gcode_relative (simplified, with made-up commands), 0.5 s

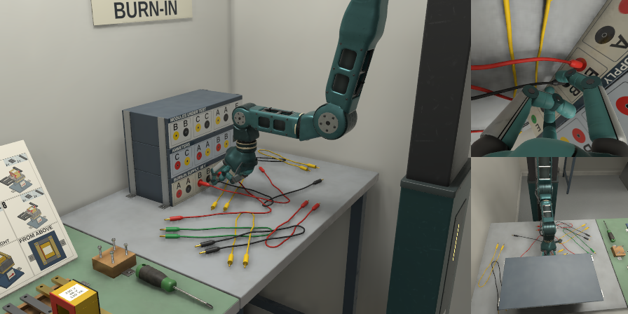R 497 9 882, 64 0 -77, 77 1 64, 30, tips 0 30 106, 17 10 152, -17 10 152. Base. Camera -317 1080 1441, 54 -77 -34, -82 -58 -1

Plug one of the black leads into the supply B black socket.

G91 G1 X0.0 Y0.0 Z0.0 A0.0 B0.0 C0.0 S16.0
M100 (index) -27.1 -15.5 -16.6
M100 (middle) 27.5 -15.8 -16.5
